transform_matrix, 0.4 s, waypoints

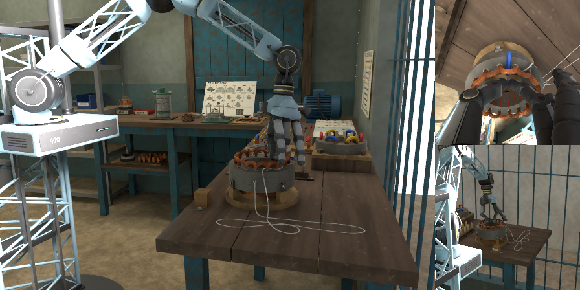R 776 248 135, -7 -16 -98, 68 -73 7, 0, tips 0 -12 176, 30 99 175, 0 10 178, -30 99 175. Base. Camera 1075 -780 406, -42 88 -22, 90 43 -3
matrix: 0.730 0.680 -0.069 0.776 0.664 -0.730 -0.162 0.248 -0.161 0.072 -0.984 0.135; gripper: 0.000; thumb: 0.000 -0.012 0.176; index: 0.030 0.099 0.175; middle: 0.000 0.010 0.178; ring: -0.030 0.099 0.175
base: 0.000 0.000 0.000

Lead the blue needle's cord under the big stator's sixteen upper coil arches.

matrix: 0.723 0.683 -0.104 0.784 0.659 -0.727 -0.193 0.256 -0.208 0.072 -0.976 0.137; thumb: 0.000 -0.011 0.175; index: 0.030 0.100 0.175; middle: 0.000 0.009 0.177; ring: -0.030 0.100 0.175
